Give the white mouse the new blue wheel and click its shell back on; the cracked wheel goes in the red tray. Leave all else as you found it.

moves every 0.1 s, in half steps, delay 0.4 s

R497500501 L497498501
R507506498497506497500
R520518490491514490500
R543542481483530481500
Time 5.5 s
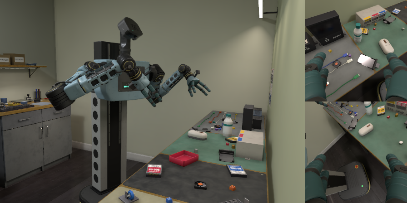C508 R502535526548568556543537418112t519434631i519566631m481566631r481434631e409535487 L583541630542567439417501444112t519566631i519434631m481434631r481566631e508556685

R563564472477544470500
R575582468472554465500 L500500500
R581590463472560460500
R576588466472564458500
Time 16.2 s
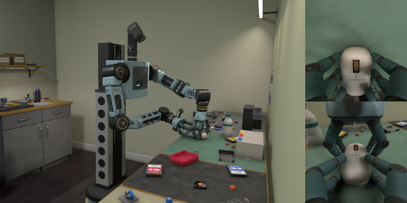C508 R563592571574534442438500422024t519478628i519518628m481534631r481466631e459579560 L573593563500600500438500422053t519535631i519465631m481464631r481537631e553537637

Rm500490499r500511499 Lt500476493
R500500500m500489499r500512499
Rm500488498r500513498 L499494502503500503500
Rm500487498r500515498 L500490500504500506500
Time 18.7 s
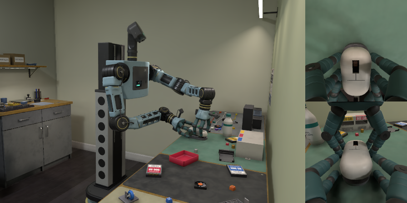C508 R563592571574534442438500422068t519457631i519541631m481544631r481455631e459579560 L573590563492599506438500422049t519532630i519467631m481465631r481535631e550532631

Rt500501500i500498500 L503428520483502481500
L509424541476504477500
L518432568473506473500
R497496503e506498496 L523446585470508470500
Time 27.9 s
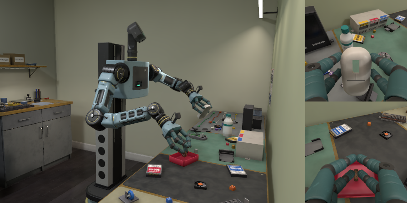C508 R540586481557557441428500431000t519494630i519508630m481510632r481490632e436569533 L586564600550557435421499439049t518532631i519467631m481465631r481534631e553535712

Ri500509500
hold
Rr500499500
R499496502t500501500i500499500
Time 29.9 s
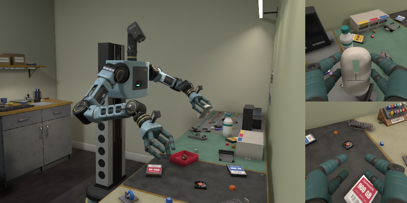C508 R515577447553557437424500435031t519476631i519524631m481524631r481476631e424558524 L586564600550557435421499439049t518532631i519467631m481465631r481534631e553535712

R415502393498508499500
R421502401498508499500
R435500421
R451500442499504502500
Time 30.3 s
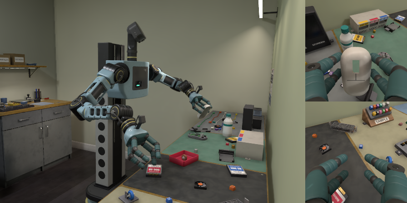C508 R502579429551558436422500438031t519476631i519524631m481524631r481476631e421552520 L586564600550557435421499439049t518532631i519467631m481465631r481534631e553536712

R472500466499504502500
hold
R495498496
hold
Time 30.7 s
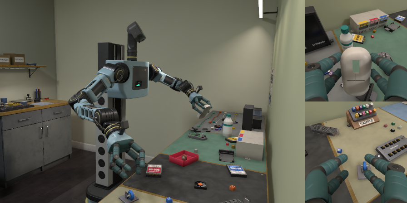C508 R490579413549557434420500440031t519476631i519524631m481524631r481476631e422546515 L586564600550557435421499439049t518532631i519467631m481465631r481534631e553535712

hold
R507508492503500503500t500506500i500495500m500495500r500505500
R514518479509500505500
R521528465512500508500t500506500i500495500m500495500r500506500
R523534459514500509500i500495500m500495500r500505500
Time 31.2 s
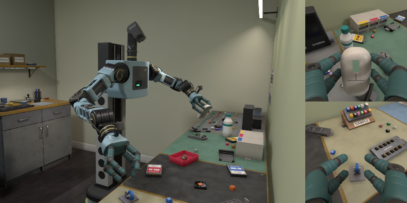C508 R487579410548557433419500442031t519476631i519524631m481524631r481476631e424545514 L586564600550557435421500439049t518532631i519467631m481465631r481534631e553535712

R520532467510500508500t500504498i500494498m500494498r500506498
R514526479507500505500t500501500i500498500m500497500r500502500
R508516490
hold
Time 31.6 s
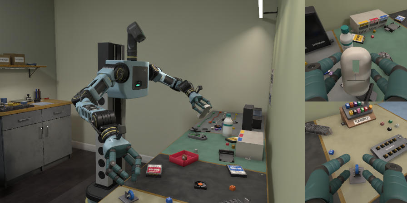C508 R489582407546561436419500442021t519482631i519519631m481520631r481481631e429543511 L586564600550557435421500439049t518532631i519467631m481465631r481534631e553535712

hold
Rt500506500i500495500m500495500r500505500
hold
Rt500506500i500495500m500495500r500505500
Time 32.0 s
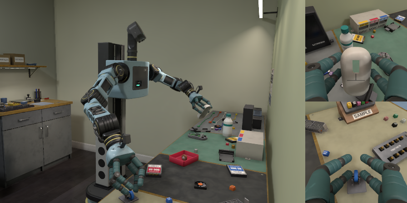C508 R492587403544565439419500441015t519484631i519516631m481516631r481484631e440542507 L586564600550557435421500439049t518532631i519467631m481465631r481534631e553535712

Rt500506500i500495500m500495500r500505500
Rt500506500i500495500m500495500r500505500
Ri500495500m500500499r500500499
R499494504t500501500m500498499r500503499
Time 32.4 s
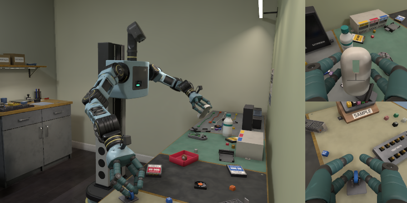C508 R492588402544565439419500441009t519488631i519513631m481513631r481487631e441542507 L586564600550557435421500439049t518532631i519467631m481465631r481534631e553535712

R501480503t500504498i500495497m500493497r500508497
R501458504496500499500
R501432515490500492500
R504416536483498488500r500506498
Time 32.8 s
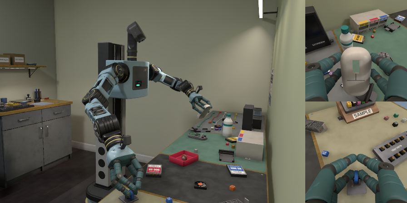C508 R492588402544565439419500441000t519494632i519508631m481511632r481489632e441542507 L586564600550557435421500439049t518532631i519467631m481465631r481534631e553535712

R524430570485496488500
R545456601488494492500
R561478622494492494500
R564492629495492496500e454540545
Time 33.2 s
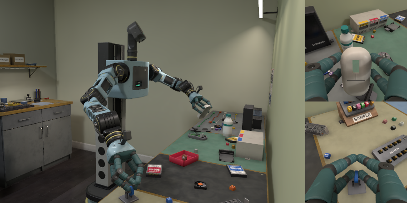C508 R492583403545564438419500442000t519495631i519508631m481511631r481490631e437541507 L586564600550557435421499439049t518532631i519467631m481465631r481534631e553535712

R563494631497492497500e467542544
R563496631497492497500e478544543
R565496632499492496500t500502499i500496499e489544543
R565498632499492496500e497544539
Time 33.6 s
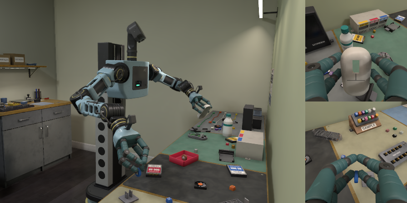C508 R499574418550557434420500439000t519495631i519508631m481510631r481490632e422545515 L586564600550557435421499439049t518532631i519467631m481465631r481534631e553535712

R567498632499492497500e504544537
R567498632499492497500e509542535
R567498632497492497500i500496498e514540533
R567498632497492497500e521540531
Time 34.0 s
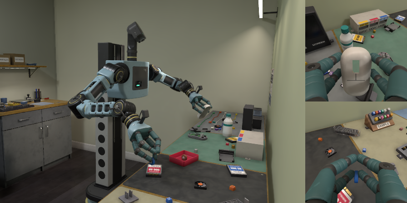C508 R508574436553555435423500437000t519495631i519508631m481510631r481490632e420550520 L586564600550557435421500439049t518532631i519467631m481465631r481534631e553535712

R565498632499492497500e526540528
R566496630499492497500e532538529
R566496630499492497500e537538528
R566496630499492496500e543538528
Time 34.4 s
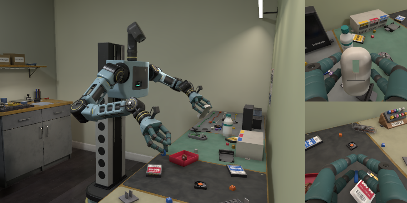C508 R518574457556554437425500434000t519495631i519508631m481510631r481490632e420557526 L586564600550557435421500439049t518532631i519467631m481465631r481534631e553535712

R566498630499492497500t500502499e549538530
R566498630499492497500e554538532
R566498630497492497500e559538536
R565498632497492497500e562538539
